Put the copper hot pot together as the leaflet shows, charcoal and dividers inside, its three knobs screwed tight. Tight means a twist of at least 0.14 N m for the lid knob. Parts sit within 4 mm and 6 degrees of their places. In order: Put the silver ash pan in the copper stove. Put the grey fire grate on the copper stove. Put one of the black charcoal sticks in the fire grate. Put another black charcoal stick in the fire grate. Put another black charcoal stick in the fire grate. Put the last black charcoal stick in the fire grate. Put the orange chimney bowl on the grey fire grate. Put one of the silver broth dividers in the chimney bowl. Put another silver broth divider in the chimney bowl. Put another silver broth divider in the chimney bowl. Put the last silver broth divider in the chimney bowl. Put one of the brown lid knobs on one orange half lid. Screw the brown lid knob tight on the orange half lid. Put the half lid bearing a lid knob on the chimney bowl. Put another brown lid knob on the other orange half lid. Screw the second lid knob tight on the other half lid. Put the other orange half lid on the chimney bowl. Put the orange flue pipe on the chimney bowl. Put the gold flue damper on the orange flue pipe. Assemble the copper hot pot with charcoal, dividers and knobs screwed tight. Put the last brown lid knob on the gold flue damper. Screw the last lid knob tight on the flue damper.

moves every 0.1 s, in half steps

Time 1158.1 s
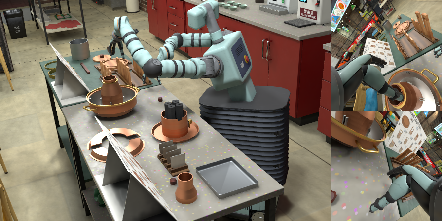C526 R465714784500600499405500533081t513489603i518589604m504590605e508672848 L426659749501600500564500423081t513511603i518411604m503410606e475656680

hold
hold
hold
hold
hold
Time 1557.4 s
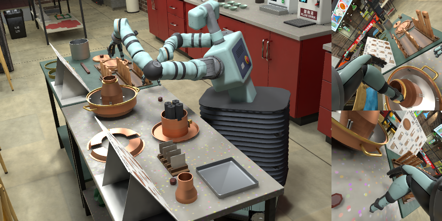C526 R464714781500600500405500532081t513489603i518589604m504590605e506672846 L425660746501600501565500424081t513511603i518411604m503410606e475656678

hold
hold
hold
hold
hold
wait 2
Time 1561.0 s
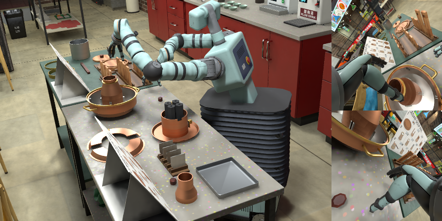C526 R463715782500600499405501533081t513489603i518589604m504590605e508673844 L424661747501600500564499423081t513511603i518411604m503410606e474656676

B514488499
hold
hold
hold
hold
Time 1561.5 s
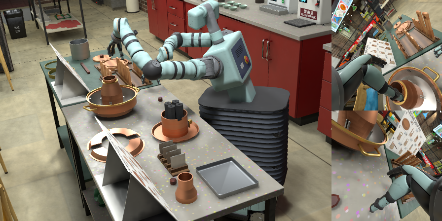C526 R464714782500600500405500532081t513489603i518589604m504590605e506672848 L424660747500600501564501423081t513511603i518411604m503410606e473656679

hold
hold
hold
hold
hold
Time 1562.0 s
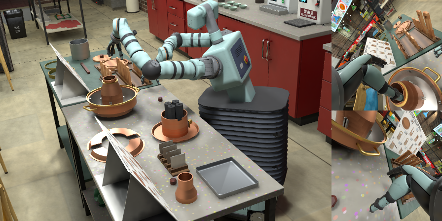C526 R463714783500600500405500533081t513489603i518589604m504590605e506672848 L424660748500600501564500423081t513511603i518411604m503410606e473656680

hold
hold
hold
hold
hold
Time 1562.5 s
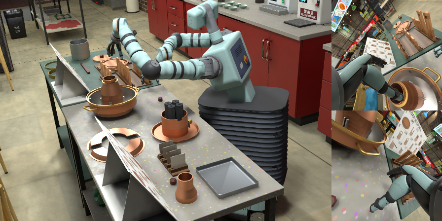C526 R463714783500600500405500533081t513489603i518589604m504590605e506672848 L424660748501600501564500423081t513511603i518411604m503410606e473656680

hold
hold
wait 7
B496503500
B487512500
B477520500
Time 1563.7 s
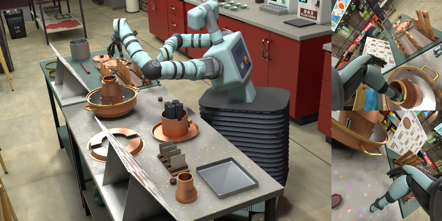C526 R464715782500600499405501533081t513489603i518589604m504590605e507672845 L424661747501600500564499423081t513511603i518411604m503410606e474656676

B473523501
B478519501
B489509500
hold
hold
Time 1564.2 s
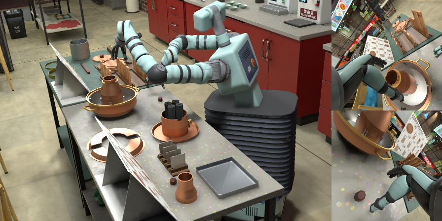C526 R469715770500600500405500533081t513489603i518589604m504590605e513673835 L430661736501600500564500423081t513511603i518411604m503410606e479656667

hold
hold
hold
hold
hold
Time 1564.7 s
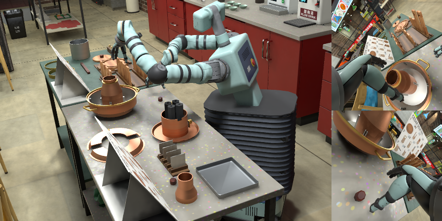C526 R470714770500600500405500532081t513489603i518589604m504590605e512672834 L431660735500600501564500423081t513511603i518411604m503410606e480656666

hold
hold
hold
hold
hold
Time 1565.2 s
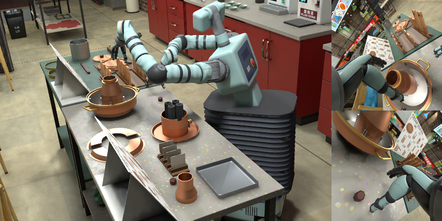C526 R470714770500600500405500532081t513489603i518589604m504590605e512672834 L430660735500600501564500423081t513511603i518411604m503410606e480656666

hold
B506494500
B515483501
B522476501
B523475501
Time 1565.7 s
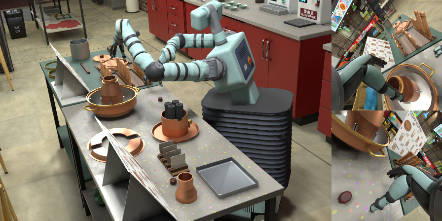C526 R467714777500600500405500532081t513489603i518589604m504590605e509673843 L428660742500600501564500424081t513511603i518411604m503410606e476656675

B517481501
hold
hold
hold
hold
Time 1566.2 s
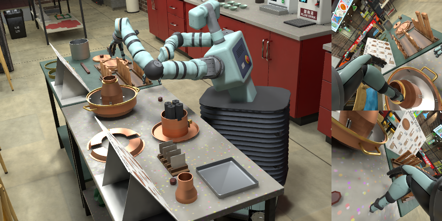C526 R465714782500600500405500532081t513489603i518589604m504590605e507672848 L426660747500600501565501424081t513511603i518411604m503410606e475656679

L496502512
hold
hold
hold
hold
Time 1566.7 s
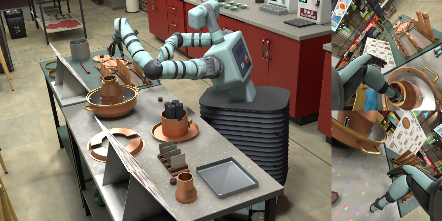C526 R465714783500600500405500532081t513489603i518589604m504590605e507672848 L426660748500600501565500424081t513511603i518411604m503410606e475656680

hold
hold
hold
hold
hold
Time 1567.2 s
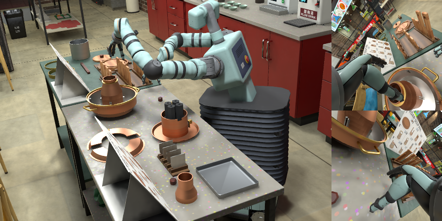C526 R464714783500600500405500532081t513489603i518589604m504590605e507672848 L425660748501600501565500424081t513511603i518411604m503410606e475656680

hold
hold
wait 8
B497504500
B489514499
B480524499
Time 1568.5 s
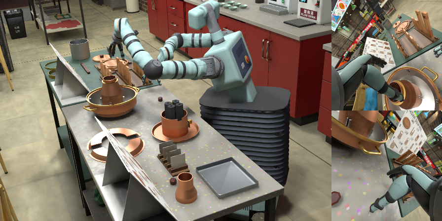C526 R465715783500600499405500532081t513489603i518589604m504590605e508672845 L426660748501600500565500424081t513511603i518411604m503410606e476656676

B477528499
B481524500
B490513500
hold
hold
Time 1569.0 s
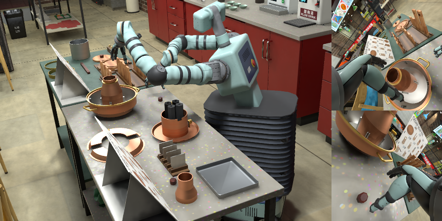C526 R469714768500600500405500532081t513489603i518589604m504590605e512673834 L430660733501600501564500423081t513511603i518411604m503410606e479656666

hold
hold
hold
hold
hold
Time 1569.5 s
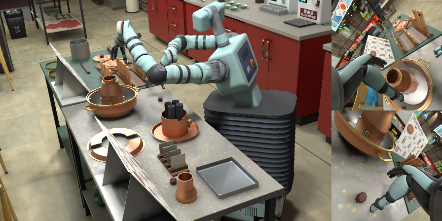C526 R469714768500600500405500532081t513489603i518589604m504590605e512672833 L430660733500600501564500424081t513511603i518411604m503410606e479656665

hold
hold
hold
hold
hold
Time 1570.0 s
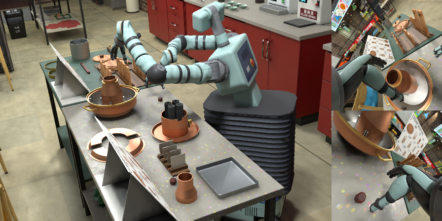C526 R469714769500600500405500532081t513489603i518589604m504590605e512672833 L430660734501600501564500423081t513511603i518411604m503410606e479656665

hold
B503496500
B512487501
B521477502
B524473502
